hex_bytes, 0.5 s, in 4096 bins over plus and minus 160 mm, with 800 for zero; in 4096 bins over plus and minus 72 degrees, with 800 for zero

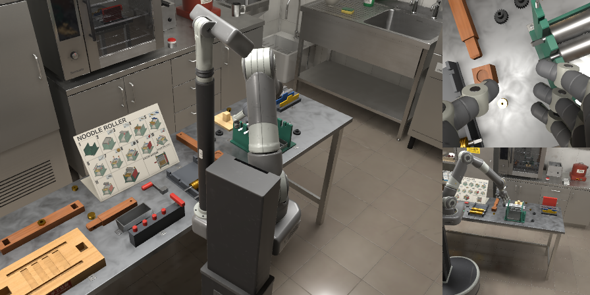R 114 1070 1639, -33 88 34, 91 21 35, 42, tips 0 -34 176, 30 32 178, 0 32 178, -30 32 178. Base. Camera 2115, 0 59 81, 100 -1 0

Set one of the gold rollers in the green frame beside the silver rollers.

5984BA94E7D76BB42FB9E800800800800800800800800800800800800800800800
